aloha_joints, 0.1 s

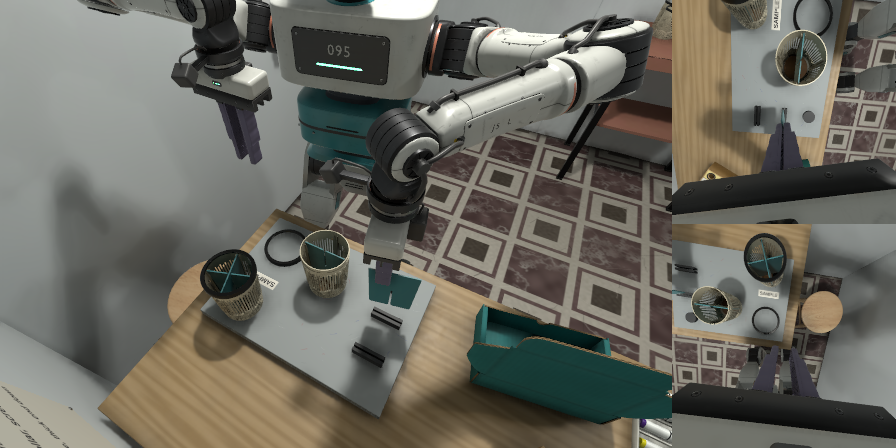R joints 122 31 -95 107 -61 93 -95, 379 -102 247, 0 0 -100, -17 -99 0, 22. L joints 116 36 -112 87 111 -86 -40, 511 202 173, 0 0 -100, -100 -7 0, 1. Torso joints 334. Base. Camera 814 247 664, -59 -24 -77, -34 94 -3
[2.026, 0.622, -1.949, 1.517, 1.939, -1.493, -0.692, 0.01, 2.123, 0.550, -1.665, 1.870, -1.065, 1.627, -1.660, 0.17, 0.334, 0.000, 0.000, 0.000]

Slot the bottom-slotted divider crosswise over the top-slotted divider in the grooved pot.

[2.069, 0.610, -1.949, 1.489, 1.975, -1.530, -0.552, 0.00, 2.124, 0.549, -1.665, 1.869, -1.065, 1.627, -1.660, 0.17, 0.334, 0.000, 0.000, 0.000]
